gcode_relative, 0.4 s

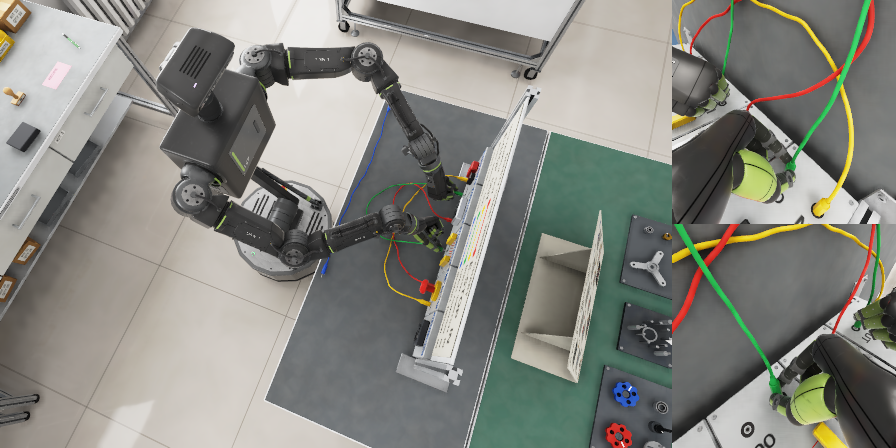R 712 -39 72, 81 -36 -47, 9 86 -51, 0, tips 16 36 125, 17 58 127, 7 45 63, -10 43 56, -22 41 51. L 705 153 76, 75 31 -58, -3 90 43, 0, tips 12 -37 124, 16 -58 125, 7 -45 62, -10 -43 56, -22 -42 51. Base. Camera 605 -412 1290, -17 26 -95, 93 36 -7

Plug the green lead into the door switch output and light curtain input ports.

T1 G91 G1 X1.1 Y-0.1 Z0.0 A0.0 B0.0 C0.0 S0.0
T1 M100 (thumb) -0.4 2.4 -1.7
T1 M100 (index) 0.8 -3.7 -1.3
